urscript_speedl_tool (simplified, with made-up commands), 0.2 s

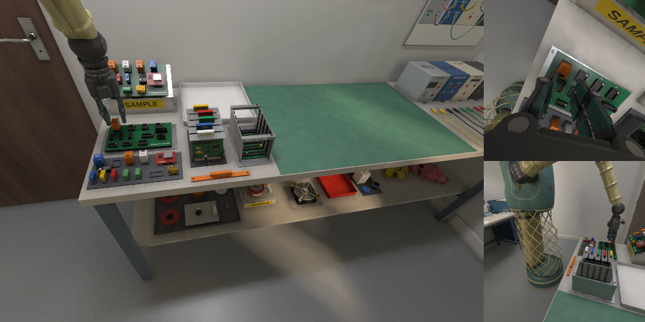R -389 488 655, 1 100 0, 90 -1 43, 35. Base. Camera 580, 6 71 70, 100 -9 0

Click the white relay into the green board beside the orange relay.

speedl(in_tool([-0.164, 0.049, -0.003, 0.01, -0.02, -1.37]), a=5)
rq_move(170)
set_base([0.000, 0.000, 0.00])
